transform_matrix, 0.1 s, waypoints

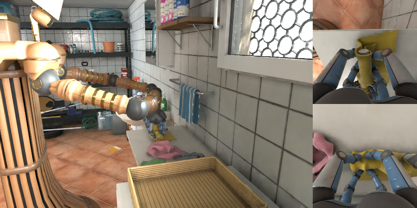R 688 -62 36, 1 0 -100, 76 65 1, 32, tips 0 -25 177, 24 -9 176, -7 26 176, -26 11 176. L 698 79 38, 0 0 -100, 76 66 0, 24, tips 0 22 178, 22 -1 179, 1 -22 178, -22 0 178. Base. Camera 264 -1393 611, 29 92 -25, 95 -31 -1
right matrix: -0.655 0.756 0.009 0.688 0.756 0.655 -0.001 -0.062 -0.006 0.006 -1.000 0.036; gripper: 0.032; thumb: 0.000 -0.025 0.177; index: 0.024 -0.009 0.176; middle: -0.007 0.026 0.176; ring: -0.026 0.011 0.176
left matrix: -0.655 0.755 0.001 0.698 0.755 0.655 0.002 0.079 0.001 0.002 -1.000 0.038; gripper: 0.024; thumb: 0.000 0.022 0.178; index: 0.022 -0.001 0.179; middle: 0.001 -0.022 0.178; ring: -0.022 0.000 0.178
base: 0.000 0.000 0.000

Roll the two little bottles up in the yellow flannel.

right matrix: -0.655 0.755 -0.041 0.684 0.755 0.655 0.004 -0.060 0.030 -0.028 -0.999 0.044; gripper: 0.007; thumb: 0.000 -0.013 0.171; index: 0.007 0.000 0.167; middle: 0.000 0.008 0.167; ring: -0.008 0.000 0.166
left matrix: -0.654 0.755 -0.045 0.695 0.755 0.655 0.005 0.080 0.033 -0.030 -0.999 0.044; index: 0.021 0.000 0.177; middle: 0.000 -0.022 0.178; ring: -0.021 0.000 0.178
